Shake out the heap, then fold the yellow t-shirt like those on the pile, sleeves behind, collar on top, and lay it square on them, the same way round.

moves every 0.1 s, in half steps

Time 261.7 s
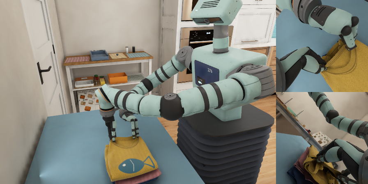C522 R494625423521576438525435428000t511533606i518542605m502542607e511604530 L470625416521576438525435428000t510467604i518463604m503460606e526571388

R501500507492500497500 L501498507494500500500
R500500508490500496500 L501500507493500499500
R500502508490500496500 L501502507494500497500
R500504508492500497500e510512499 L501502507496500499500
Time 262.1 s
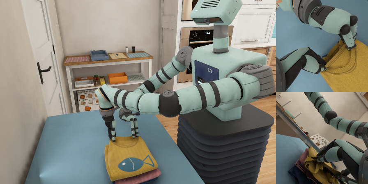C522 R493626425523570432523429434000t511533606i518542605m502542607e514608530 L470626418523572435524431432000t510467604i518463604m503460606e526570392

R503506506492500497500 L503502506496500499500
R501504504493500499500 L503502506496500499500
R501502501496500499500 L503500503
hold
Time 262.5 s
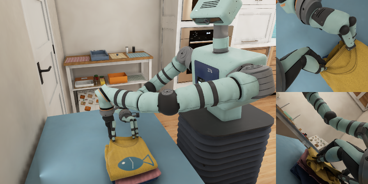C522 R493627426524566429522425437000t511533606i518542605m502542607e516610530 L470627419523570433523429433000t510467604i518463604m503460606e525570396

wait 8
Rt506534484m503488493 Li497516491
Rt504525489i499489494m502494495 Lt505481491i498508495m501505495
Rt503505497i500503499m502505498 Lt504498498i500493501m501493499
Rt502489499i500513501m501511500 Lt503510500i501483502m501486499
